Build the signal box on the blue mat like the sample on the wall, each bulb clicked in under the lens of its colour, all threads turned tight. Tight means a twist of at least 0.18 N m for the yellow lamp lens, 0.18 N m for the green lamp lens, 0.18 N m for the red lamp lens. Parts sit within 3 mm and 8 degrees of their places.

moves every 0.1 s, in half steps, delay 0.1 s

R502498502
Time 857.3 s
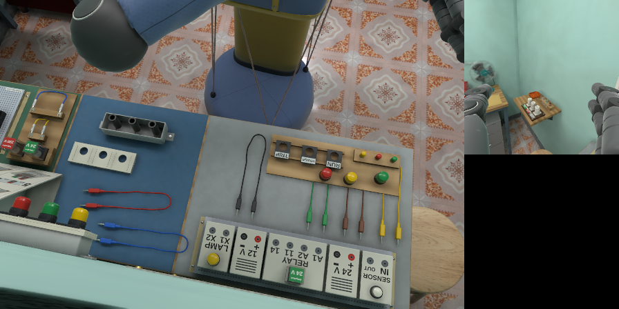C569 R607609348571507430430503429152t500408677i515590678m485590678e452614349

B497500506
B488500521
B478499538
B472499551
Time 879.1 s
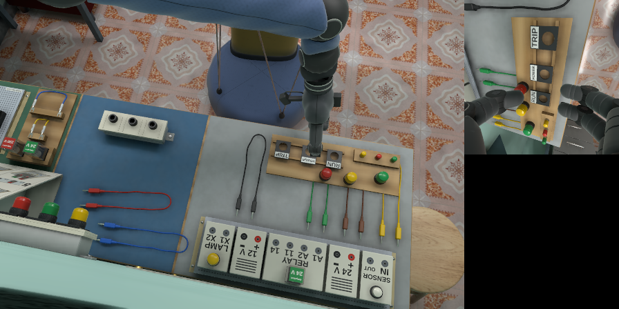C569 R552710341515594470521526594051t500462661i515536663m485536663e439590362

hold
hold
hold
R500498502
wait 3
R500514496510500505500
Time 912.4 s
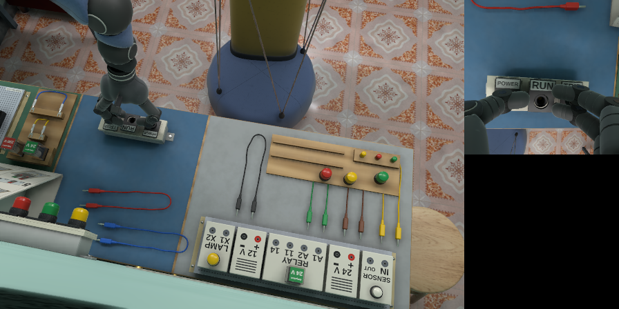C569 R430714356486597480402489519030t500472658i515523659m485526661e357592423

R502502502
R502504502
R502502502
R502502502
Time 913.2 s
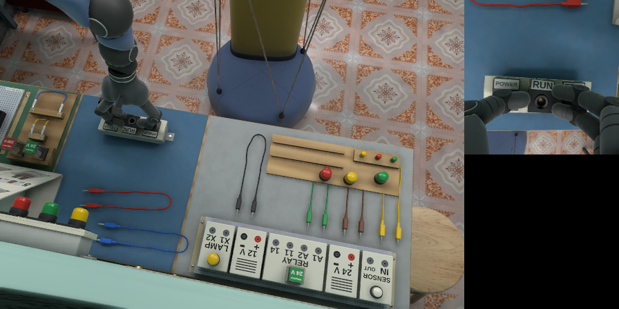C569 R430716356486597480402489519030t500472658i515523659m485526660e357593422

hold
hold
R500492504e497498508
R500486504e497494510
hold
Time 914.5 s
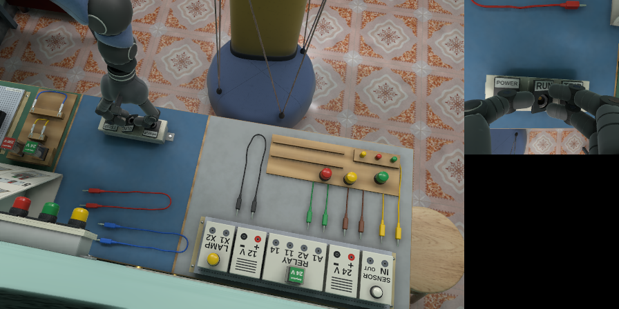C569 R430715356486597480402489519017t500478659i515518660m485517660e357591423

Ri500495500m500495500
Ri500495500m500495500
Ri500495500m500495500
Ri500495500m500495500
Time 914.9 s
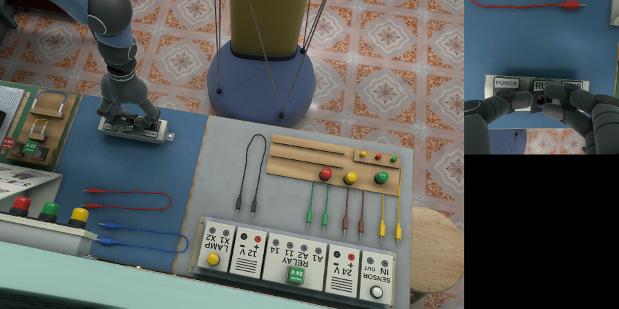C569 R430715356486597480402489519012t500477659i515511660m485511660e357591423

Rt500503499i500500499m500500499
Rt500505498i500500499m500500499
hold
Rt500501499i500504500m500504500
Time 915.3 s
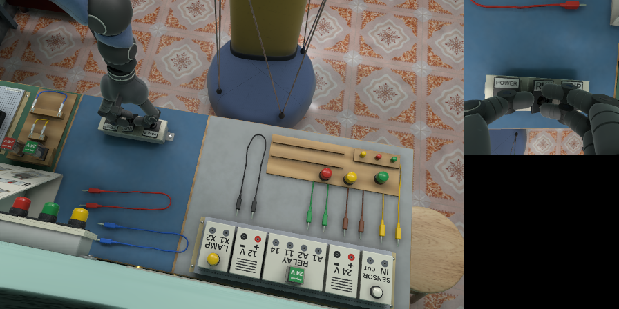C569 R430715356486597480402489519008t500478658i515509659m485509659e357591423

Rt500494501i500513501m500512501
Rt500489502i500517501m500518501
Rt500489503i500517501m500518501
Ri500511500
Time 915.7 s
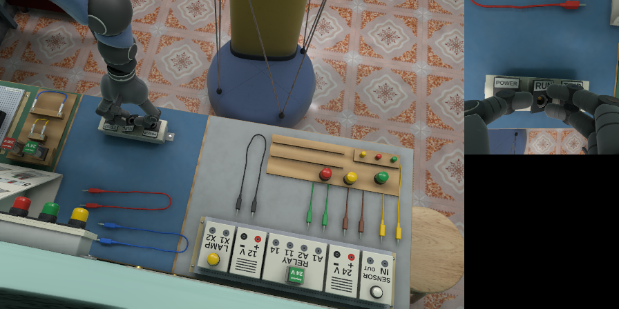C569 R430715356486597480402489519022t500474659i515519660m485519660e357592423

Rt500497501
Rt500499500m500502500
Rt500500498
Rt500501498
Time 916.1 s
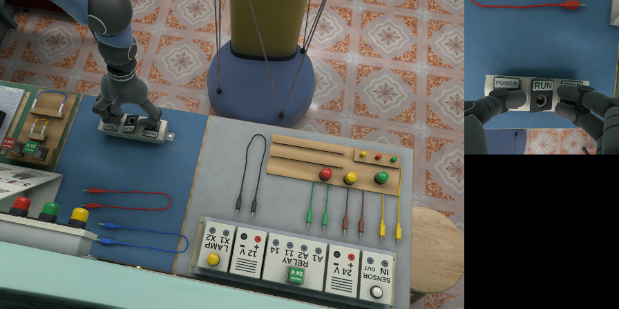C569 R430715356486597480402489519040t500468659i515530660m485531660e357592423

hold
R502494502
R502482502
R502468502500502498500t500497500i500503500m500503500
R500470502499518490500t500494503i500506503m500506503
R498478502500538478500
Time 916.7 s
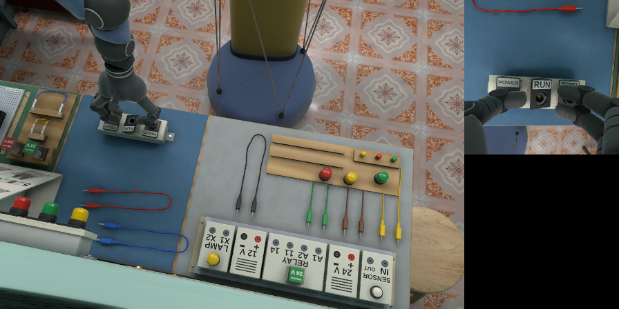C569 R430710356487597480403492524045t500465659i515533661m485533661e355591426

R496490502502554470500e462530553
R496496502501562468500
R496498500503564468500
R496498500507564467500
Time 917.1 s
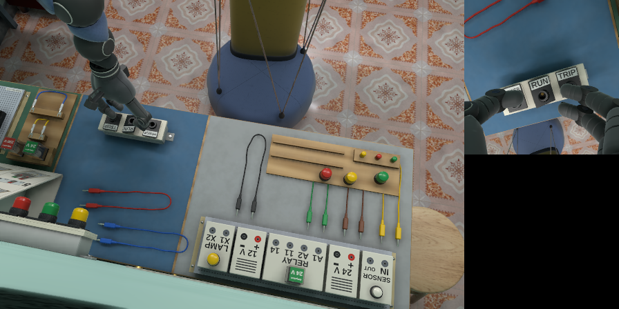C569 R429710356500599483419510558051t500462662i515536663m485536663e350595434

R496496502509564467500e468540553
R498496502512562469500
R496498502516562469500
R496498500518562470500
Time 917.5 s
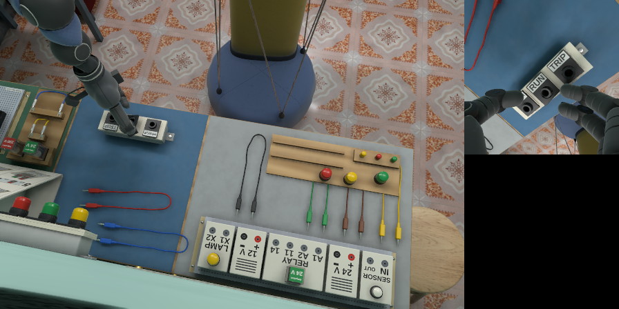C569 R428709356519597488464518592051t500462662i515536663m485536663e342605446

R496498502520562470500e479534542
R496498502522562472500
R496504502520552476500
R498508500517538483500
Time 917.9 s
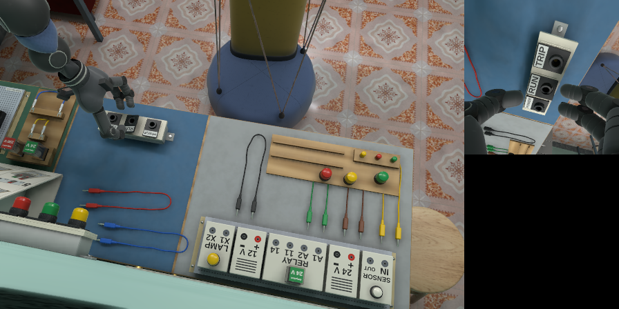C569 R427710357532594491505507600051t500462662i515536663m485536663e339610451

R500506500509522489500
R502500502504508496500
hold
hold
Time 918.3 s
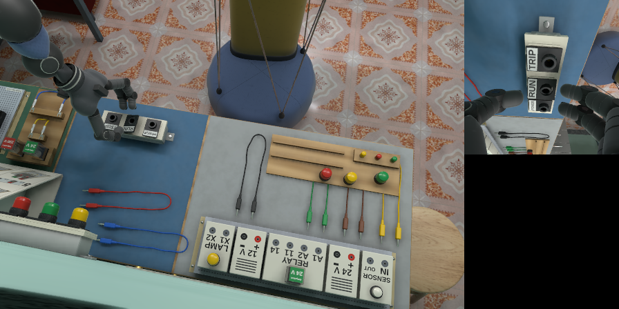C569 R427711356538592493519500598051t500462662i515536663m485536663e338614454

R508510499
R512524499498498498500
R514526499
R510518501500500498500
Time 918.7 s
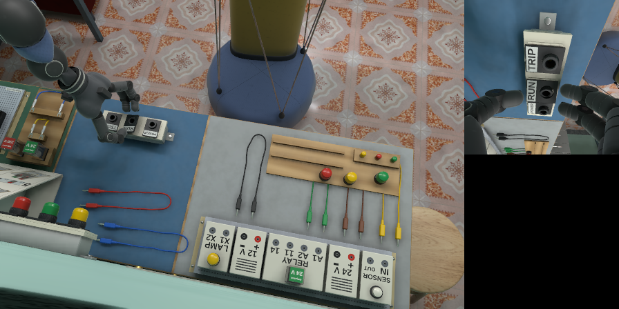C569 R429715356538592492518500598051t500462662i515536663m485536663e338615453

R508508501
hold
hold
hold
hold
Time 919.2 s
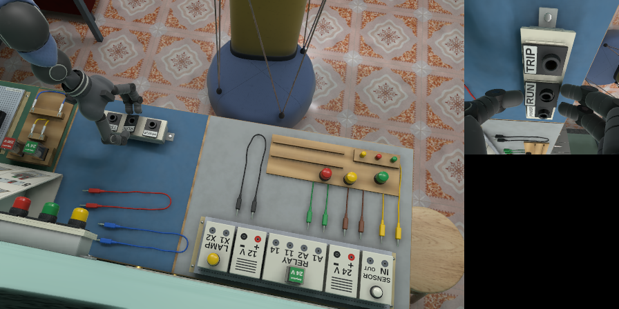C569 R430717356539592492519500598051t500462662i515536663m485536663e338616452

Rt500505497i500496497m500496497
Rt500506497m500495497
Ri500496498
Rt500502499i500497499m500497499
Rt500496502i500495500m500494500
